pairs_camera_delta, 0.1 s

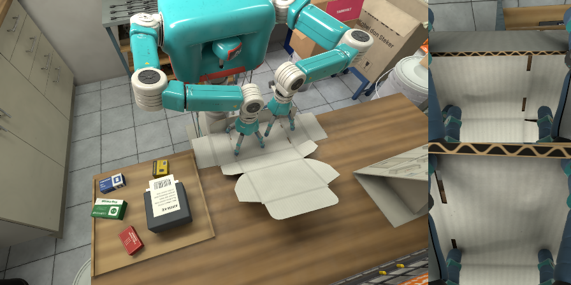R 118 -16 801, 4 53 85, 88 39 -28, 126, tips 0 -73 123, 72 0 123, 0 73 123, -72 0 123. L 234 -86 803, 4 51 86, 52 -74 42, 126, tips 0 74 123, 75 0 122, 0 -73 123, -73 0 124. Base. Camera 1488, -4 -53 -85

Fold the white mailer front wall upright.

R: position x=-1 y=+2 z=+7 rotation rx=-0.3 ry=-0.5 rz=-0.4 thumb thumb_x=+0 thumb_y=+3 thumb_z=+1 index index_x=+3 index_y=+0 index_z=-1 middle middle_x=+0 middle_y=-1 middle_z=+0 ring ring_x=+2 ring_y=+0 ring_z=+1 | L: position x=+0 y=+4 z=+18 rotation rx=-0.3 ry=+0.0 rz=-0.6 thumb thumb_x=+0 thumb_y=-2 thumb_z=+1 index index_x=-8 index_y=+0 index_z=+2 middle middle_x=+0 middle_y=+0 middle_z=+0 ring ring_x=+0 ring_y=+0 ring_z=+0 | base forward=+0 left=+0 turn_left=+0.0
